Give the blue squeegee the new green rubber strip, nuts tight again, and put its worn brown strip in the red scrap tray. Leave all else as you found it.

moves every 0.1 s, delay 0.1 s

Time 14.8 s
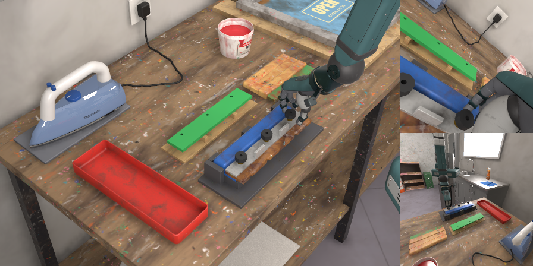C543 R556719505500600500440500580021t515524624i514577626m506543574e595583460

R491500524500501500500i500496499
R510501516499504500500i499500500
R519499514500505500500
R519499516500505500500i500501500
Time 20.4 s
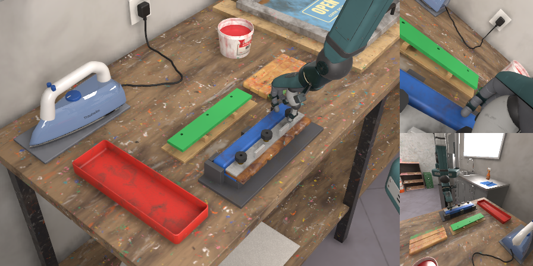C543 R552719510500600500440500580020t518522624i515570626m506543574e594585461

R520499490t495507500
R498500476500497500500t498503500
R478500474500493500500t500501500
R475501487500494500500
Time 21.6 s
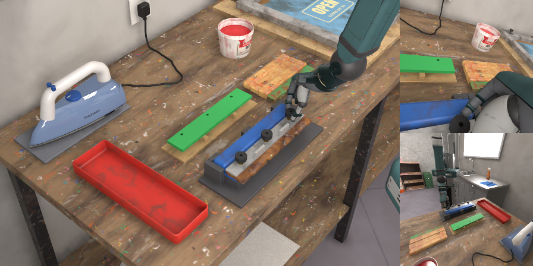C543 R556718509467594488488508599015t515525625i515567626m506543574e597585463

R502501501500506506500t500504499i500495499
R499500501500494494500t501511498i501493498m500500497
R498499501501485486500t502515497i502490497
R496498501503474479500m500500497
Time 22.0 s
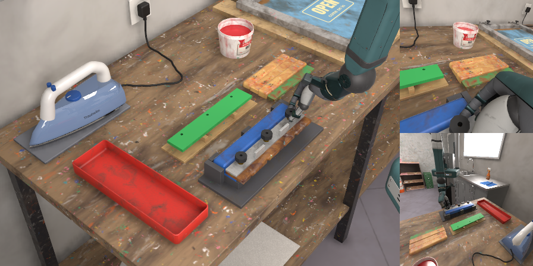C543 R556719509454589493501509600014t515525624i515564625m506544574e597586464

R494498501505465474500t500514497i501489497m500500497
R494498500508460474500m500500497
R494499499510458476500m500500497
R495499497513458479500
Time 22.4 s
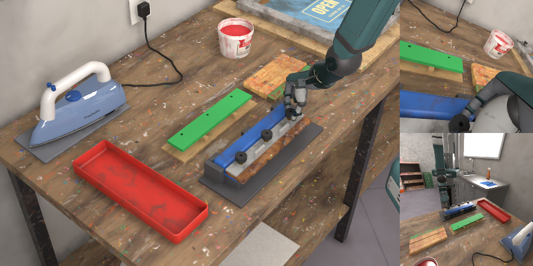C543 R556718509490599487460508591011t517528625i515564625m506544569e596584462

R496500496516458481500t496512497i502489497m500500497
R497501494520458483500
R497502493523459485500t491511496m500500497
R497502492521467489500
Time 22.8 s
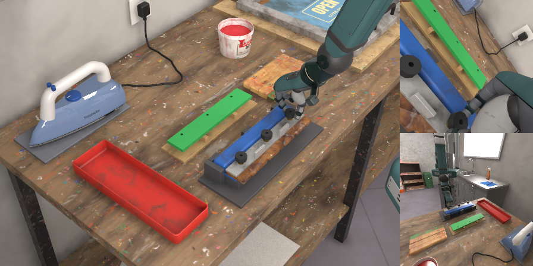C543 R556718510519597514417508556010t518529624i515564626m507544566e594584460

R498502492518476492500t498507498i502491497
R498502493512485495500t501502500i500497499m500500501
R498501493t504497501i500502500
R499500496495504501500t504496501i500503500
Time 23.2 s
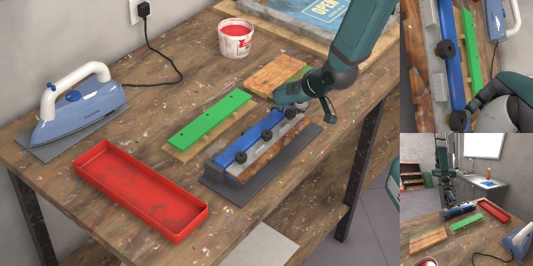C543 R556718510520587546404508525009t512530623i515564625m507544565e592585460

R500499501487515505500t504495500i500505500
R500498505479528510500t502495500i500505500m500500502
R500498506476537513500t500497500
R502498506477541516500i500501500m500500506
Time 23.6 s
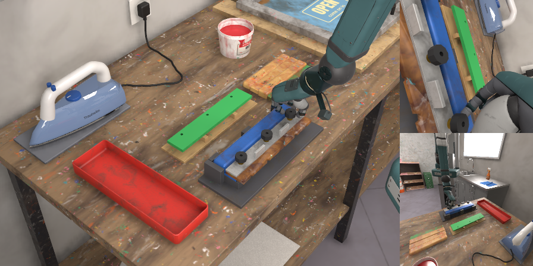C543 R555719509521594528409508541017t516524624i515569625m507544566e593584460

R503499505480543518500m500500506
R504500503484543520500m500500505
R505500502487543522500
R506501501490542525500m500500502
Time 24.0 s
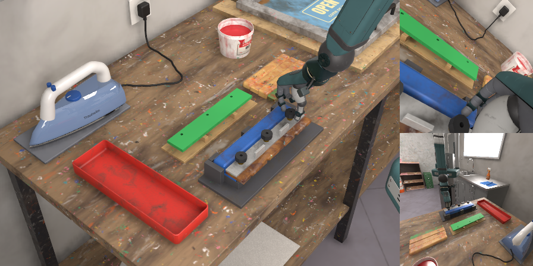C543 R555718509501600491446508584019t516523624i515571626m507543572e596584461

R507501500493540527500t499505500i500494500
R507502499496532524500
R505501499498522519500t499505500i500494500
R502501500500512511500t500499500i500494500
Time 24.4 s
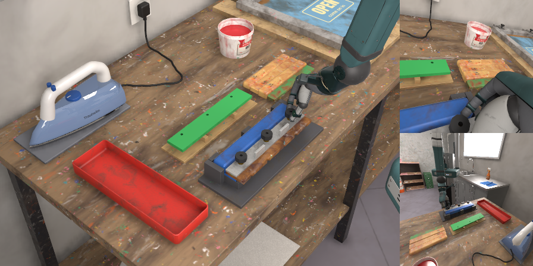C543 R556718509461591490494509599015t515525625i515567626m507543574e597585464

R501501501500503504500t501503499i500496499
R499500501500494494500t502508498i501493498m500500498
R497499501501485486500t503514497i502490497m500500497
R495498501503474479500t502514497i502490497m500500497
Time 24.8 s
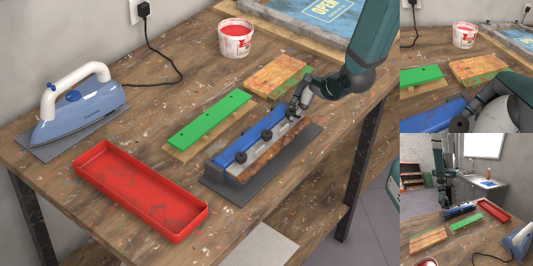C543 R556719509457590491499509600013t514525624i515564625m507544573e597585464

R495498501505465474500i502489497m500500497
R494498500508460474500t500513497m500500497
R494499499510458476500m500500497
R495499497513458479500t498512497m500500497
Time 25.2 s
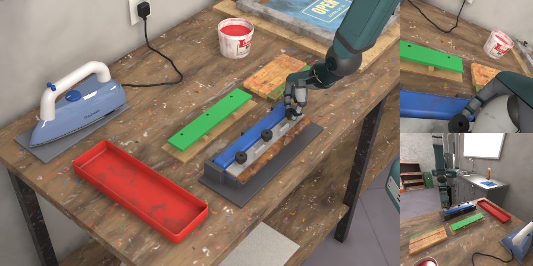C543 R556718509491599487460508591011t518527624i516563625m507544570e596584462

R496500496516458481500
R497501494520458483500t494511497m500500497
R497502493523459485500t491511497i502488496m500500497
R497502492522467489500
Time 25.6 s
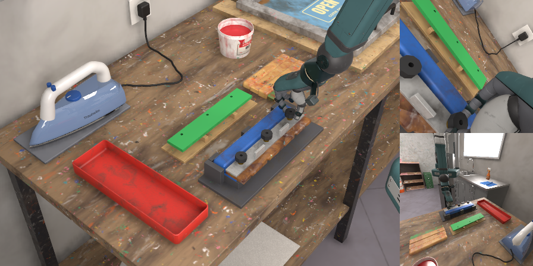C543 R556718510519597514418508556010t519528624i515564626m507544567e594584460

R498502492518476492500t498507498i502491497
R498502493511485495500t501502500i500497500m500500501
R499501493505494499500t504497501i500502501
R500500496497507506500t505496500i500503500
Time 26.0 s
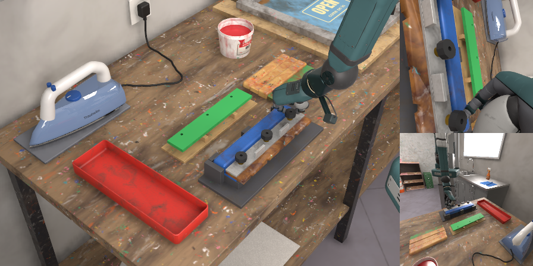C543 R555718509519586547403509524010t512529624i515564626m507544565e592585459

R501500500490520513500t504495500i500505500
R501499504481532518500t502495500i500506499m500501503
R502498506475540519500t499497500i500504499m499500504
R503498506475542520500t499499500i500501500m499500506
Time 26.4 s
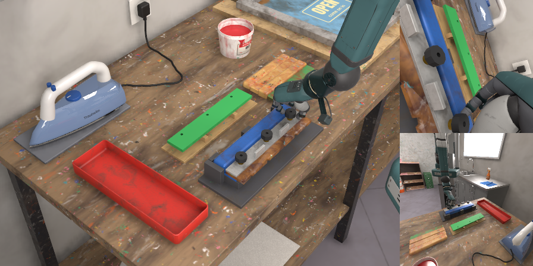C543 R555719509515594530411499547018t517524624i515569626m507544566e593585460

R503499504480538519500t499505500i500496500m499499506
R502500502489524513500t499505500
Ri500495500
Rt500499500i500495500
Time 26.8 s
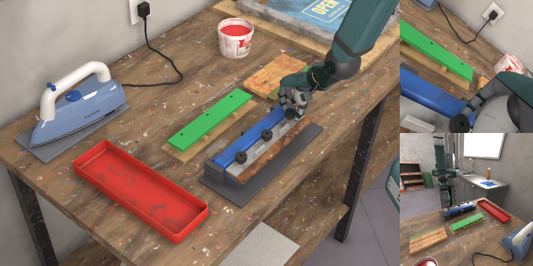C543 R556719509497600498445500584015t515525624i515568625m506543573e595584462

R500500501500500500500i500495500
Ri500495500
Rt500504499i500498499
Rt500509498i501494498m500501498
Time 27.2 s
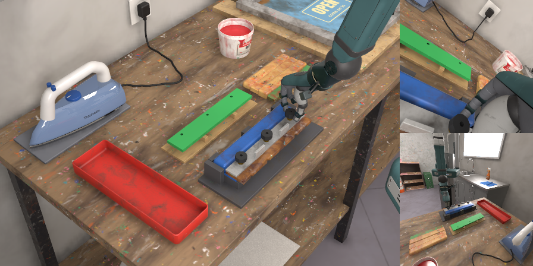C543 R556719509496600498446500584014t515524624i515564626m506543574e596584462

Rt501513497i502490497m500500497
Rt501513497
Ri501490497m500500497
R500498500501497498500m500500497
R499496500502494496500m500500497
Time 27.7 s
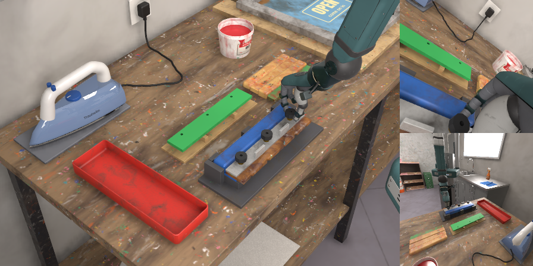C543 R556719509496600498446500584012t516527624i516563625m506543571e596584462

R499493500502495497500m500500497
R500491500
R501493499t500512497m500500497
hold
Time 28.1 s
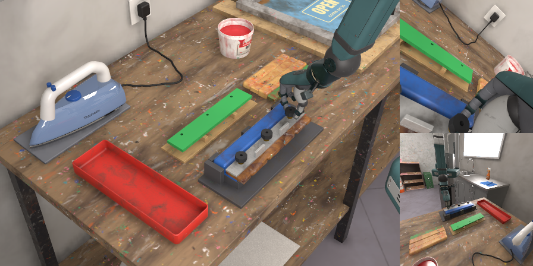C543 R556717509500600500442500581012t516527624i515563625m506544567e596583461

Rm500500497
R499500500
R500498501t501509498i502491497m500501498
R503491504t501506499i501495499
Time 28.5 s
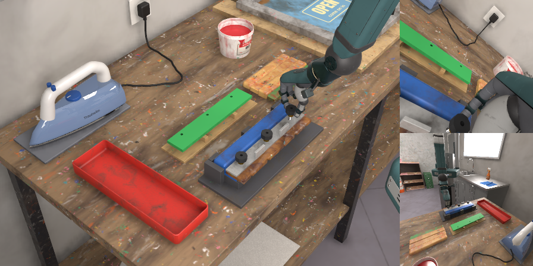C543 R556716509500600500442500581012t515527624i515563625m506544564e596582460

R507484510500502500500t500505499i500496499m500501501
R514485521500505500500i500496499m500500502
R522491534500508500500t501505499
R529497545500510500500i501495499m500500502
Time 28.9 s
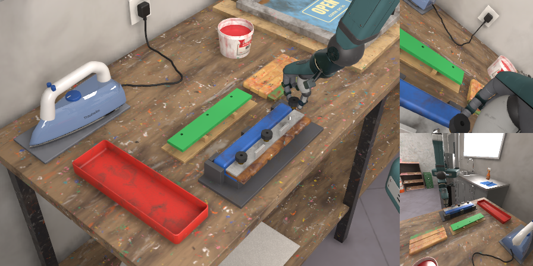C543 R558711513500600500444500583013t515527624i515564625m506545564e599579460

R533500551500511500500
R535500553500511500500t501506499i501493498
R536500554500511500500t501507499i501492498m500500499
R536505554501510500500t501508499i501491498
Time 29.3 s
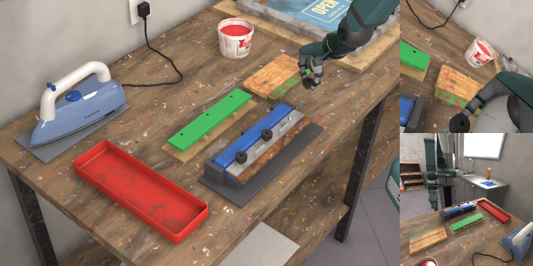C543 R572710536500600499459501591013t515527624i515564625m506544565e608584469

R535513550501509500500t501510498i501490498m500500498
R526528537501506500500t501511497i501490497
R517540523501504500500i502489496m500501499
R508542510
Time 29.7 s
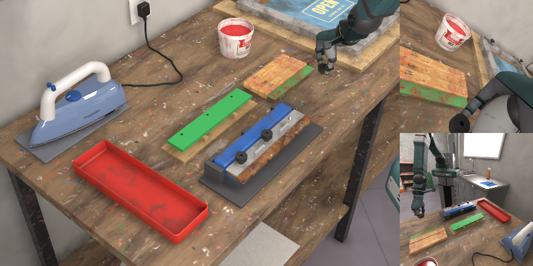C543 R582716553500600499469500595012t515527624i515564625m506544563e612593476

R503537503i502489497
R501527500i501490497
R501519500t501509498i501492498
R500510500500500500500t500503499i500497499
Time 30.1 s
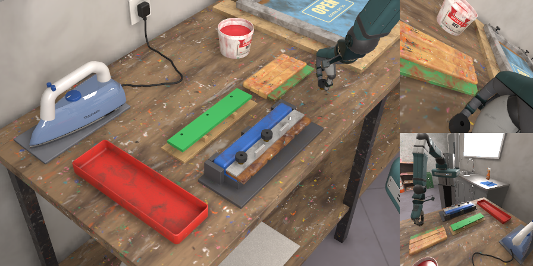C543 R584731555500600500470500595012t515527624i516563625m506545563e611605483

Rt500499500i500501500
Rt500497500i500503500
Rt500495500i500505500
Rt500491500i500510500m500498504
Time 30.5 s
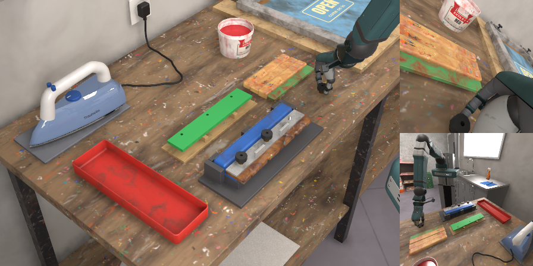C543 R584734555500600500470500596015t515525624i515566625m506545563e611607483

Rt501494500i500508500m500498507
Rm500498508
Rm500500506
Rm500501504
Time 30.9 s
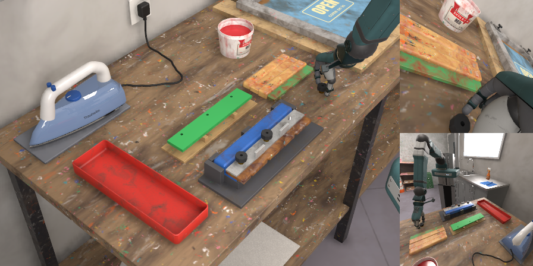C543 R584734555500600500470500595026t515518624i515575625m506543569e611607483

Rm500501503
Rt500501500
hold
R500498500
R500489500
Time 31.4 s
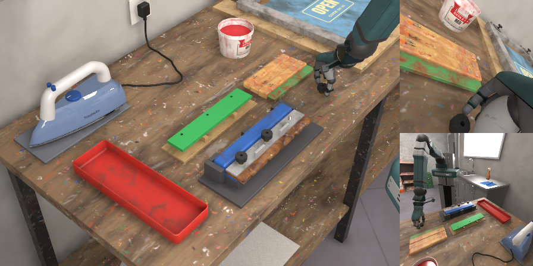C543 R584734555500600500470500595026t516519624i515575625m506544574e611607483

R500478500
R500466499
R499459497
R492456487500498500500t500504500i500497500m500500499
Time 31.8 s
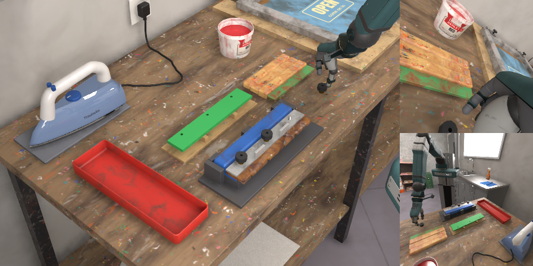C543 R584723555500600500470500595026t516519624i515575625m506544574e612600481

R483460475500495500500t500502500m500499500
R473473462500493500500t500503500i500497500m500500499
R467488454499491500500t500499500i500501500m500500501
R464498450499490500500t500504500i500497500m500501500
